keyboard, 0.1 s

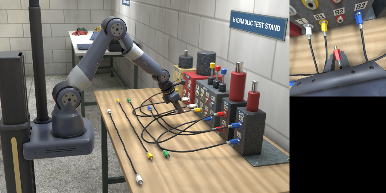R 191 613 1692, 47 87 18, 35 0 -94, 20. Base. Camera 694, 1 30 95, 100 -2 0

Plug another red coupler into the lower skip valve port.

> d14 f4 w1 e2 x20
